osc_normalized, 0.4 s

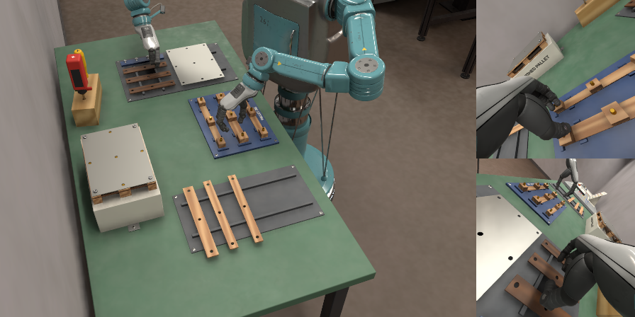R 431 -299 48, 0 0 -100, 44 90 0, 26, tips 16 18 106, 16 76 107, 6 44 75. L 478 139 64, 0 0 -100, -97 24 0, 39, tips 16 -20 124, 21 -73 125, 4 -74 125. Base. Camera 1260 934 1016, -51 -50 -70, -70 71 0

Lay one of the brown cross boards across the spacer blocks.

[0.034, -0.150, -0.060, 0.000, 0.000, 0.000, 0.53, -0.002, 0.019, -0.002, -0.001, -0.019, -0.002, 0.001, 0.000, -0.020, 0.000, 0.000, 0.000, 0.000, 0.000, 0.000, 0.19, 0.000, 0.000, 0.000, 0.000, 0.000, 0.000, 0.000, 0.000, 0.000, 0.000, 0.000, 0.000]
